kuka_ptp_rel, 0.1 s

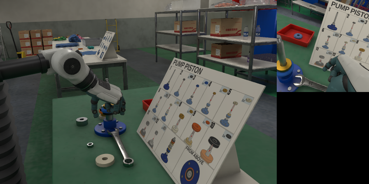R joints -4 45 101 48 -53 26, 453 -406 916, 7 33 -94, 98 -22 -1, 46, tips 15 5 124, 15 88 126, 6 44 74, -10 40 66, -21 39 60. Torso joints 444. Base. Camera 240 -1144 1209, 38 88 -29, 91 -40 -4

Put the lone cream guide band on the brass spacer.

PTP_REL {A1 -1.28, A2 -1.48, A3 -0.43, A4 -8.42, A5 -1.25, A6 8.74}
GRIP(46.1)
